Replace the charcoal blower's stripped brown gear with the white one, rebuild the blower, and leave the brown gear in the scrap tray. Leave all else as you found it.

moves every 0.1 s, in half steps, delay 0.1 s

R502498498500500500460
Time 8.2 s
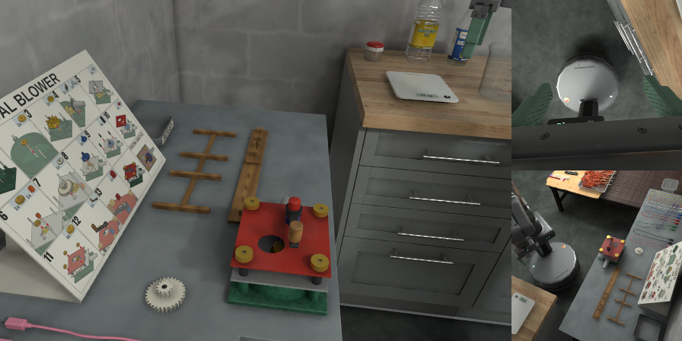C534 R612553448500600500557500582110e664464378

R498482490500500500460
R496458478500500500460
R489456449500498500500
R479474414500498500460
R474490393500496500463
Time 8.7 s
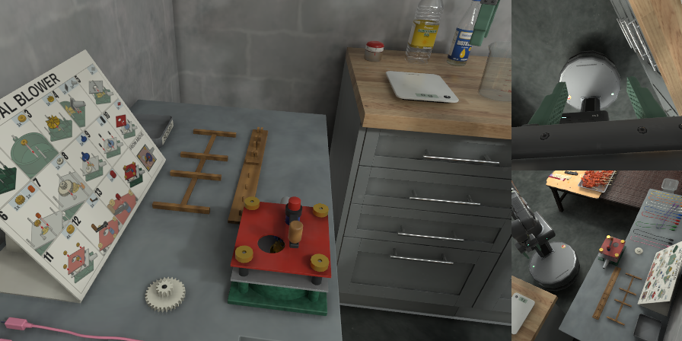C534 R610546440500600500556500583060e667463374

R473496387
R473498387500498500500
R473500387498496500500
R473500387498496500500
R471500389498496500500
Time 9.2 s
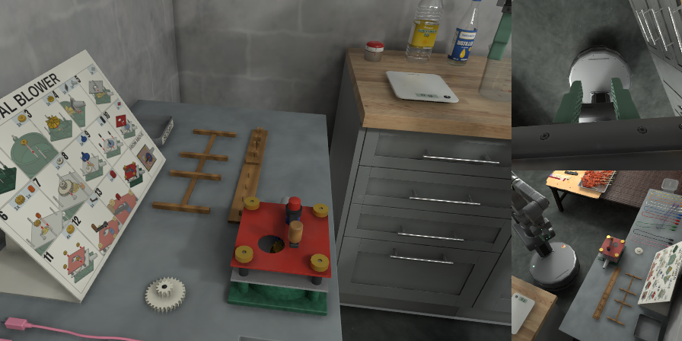C534 R602546410500600501554499584034e677462364

R471500389498496500500
R471500389498496502500
R473500387498496500500
R473500387498496500500
R471508389
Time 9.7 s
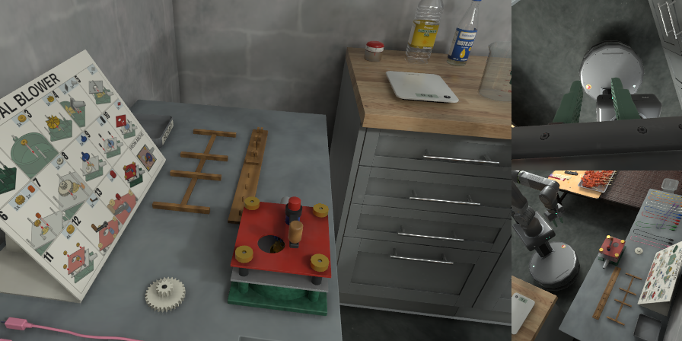C534 R594546380500600501551499586034e681461361

R472522393498496500500
R478550417
R487582447498496500500
R494602475
R497608492
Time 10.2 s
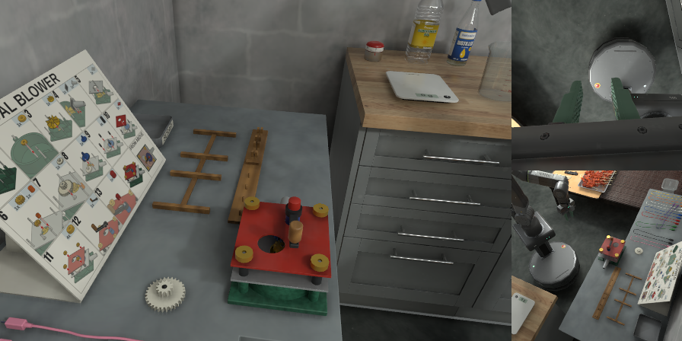C534 R588559358500600501548499588034e673462359

R500594500498498500500
R502572502
R502544502500498502500
hold
hold
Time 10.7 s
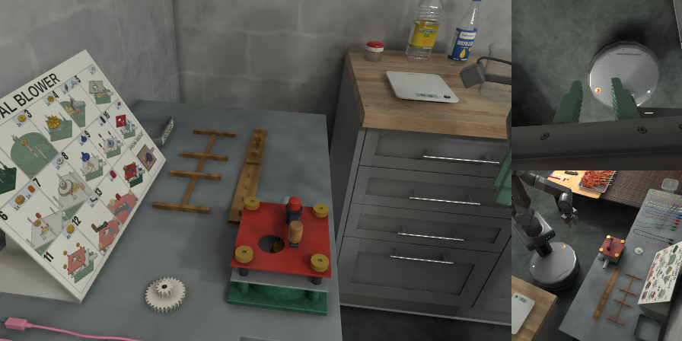C534 R588579358500600500547500589034e661464356

hold
hold
B501500500
B506503500
B516508500
R498502500 B528513500
